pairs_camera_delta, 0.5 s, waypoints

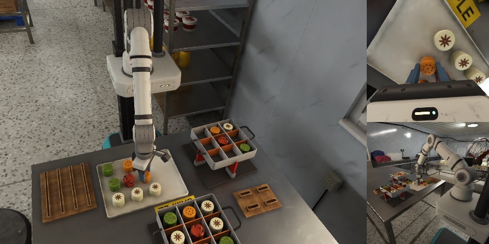R -150 204 1096, -8 74 67, -31 62 -72, 39. Base. Camera 933, 8 -74 -67

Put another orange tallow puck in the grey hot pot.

position x=+10 y=-37 z=-31 grip=-10 | base forward=+0 left=+0 turn_left=+0.0
